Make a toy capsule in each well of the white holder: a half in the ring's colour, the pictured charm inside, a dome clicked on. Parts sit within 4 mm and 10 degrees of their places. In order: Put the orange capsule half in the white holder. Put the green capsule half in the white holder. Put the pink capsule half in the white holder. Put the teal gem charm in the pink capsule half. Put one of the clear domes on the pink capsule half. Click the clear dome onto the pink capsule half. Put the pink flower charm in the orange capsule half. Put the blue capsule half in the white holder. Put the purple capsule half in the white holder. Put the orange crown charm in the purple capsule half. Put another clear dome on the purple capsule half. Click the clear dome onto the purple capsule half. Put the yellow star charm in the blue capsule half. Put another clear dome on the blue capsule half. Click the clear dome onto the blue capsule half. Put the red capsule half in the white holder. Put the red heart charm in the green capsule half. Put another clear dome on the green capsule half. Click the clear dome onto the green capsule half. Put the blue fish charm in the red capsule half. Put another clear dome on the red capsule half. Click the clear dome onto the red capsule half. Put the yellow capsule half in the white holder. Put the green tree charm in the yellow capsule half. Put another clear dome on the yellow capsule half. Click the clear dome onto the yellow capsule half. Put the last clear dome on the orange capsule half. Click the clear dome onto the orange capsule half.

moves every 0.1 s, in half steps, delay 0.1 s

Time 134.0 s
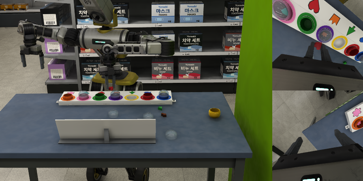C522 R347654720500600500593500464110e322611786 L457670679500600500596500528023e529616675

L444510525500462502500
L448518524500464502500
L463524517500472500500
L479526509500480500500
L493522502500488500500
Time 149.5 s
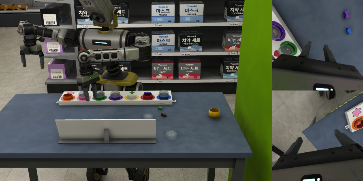C522 R347654720500600500593500464110e322611786 L435674649511599492434501425042e501620669

L486500424493536494500
L486500424493536496500
L489500423494538499500
L489502423496540499500
L488508425498540500500
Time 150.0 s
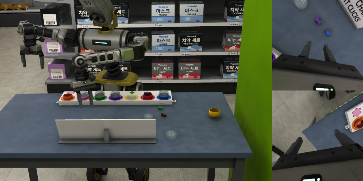C522 R347654720500600500593500464110e322611786 L432674628510598483412501453042e492619669

L489514429500536502500
L492522450500530502500
L492530475498522501500
L494524490
L496514499500504500500
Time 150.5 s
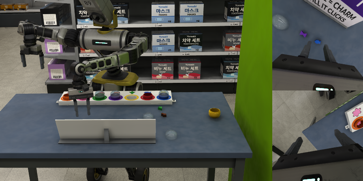C522 R347654720500600500593500464110e322611786 L430680615504598481402500478042e484624670

hold
L500502502
hold
hold
L500512500502500500500
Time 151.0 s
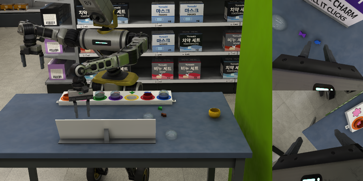C522 R347654720500600500593500464110e322611786 L429681615504598481402500479042e484625671

L498526500506500501500
L498540500508502502500
L500546500508502502500
L500536500506502501500
L500522500504502501500
